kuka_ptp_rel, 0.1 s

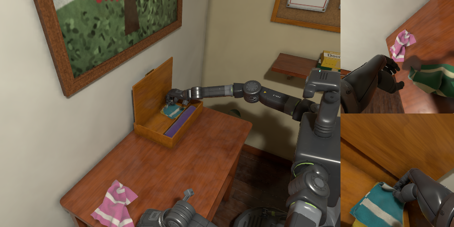R joints 99 18 -114 35 60 -18 55, 850 -227 56, 47 0 -88, 88 0 47, 0, tips 13 36 125, 19 51 126, 5 51 127, -13 47 122, -28 49 109. L joints 119 88 -102 93 88 -61 5, 492 529 106, 0 0 -100, -100 0 0, 33, tips 15 -22 125, 21 -71 125, 4 -71 125, -13 -71 122, -28 -73 109. Torso joints 183. Camera 237 894 982, 37 -69 -62, -88 -47 0

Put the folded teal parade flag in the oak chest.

R: PTP_REL {A1 0.08, A2 0.15, A3 0.08, A4 0.60, A5 -1.03, A6 -0.30, A7 1.01}
L: GRIP(33.6)
